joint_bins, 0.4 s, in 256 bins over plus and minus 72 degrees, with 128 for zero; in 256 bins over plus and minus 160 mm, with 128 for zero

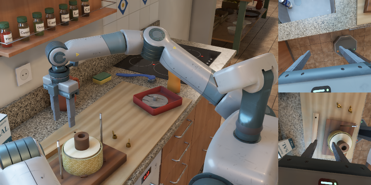R joints 116 8 -110 66 -60 87 -32, 690 -15 1096, -1 0 -100, -100 9 1, 65. L joints 23 122 -5 126 125 -89 28, 329 475 1152, 0 0 -100, 0 -100 0, 128. Torso joints 668. Base. Camera -48 758 1779, 43 -77 -48, -87 -50 2

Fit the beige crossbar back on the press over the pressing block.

114 123 125 108 122 125 115 128 128 128 128 128 128 128 128 255 128 128 128 128
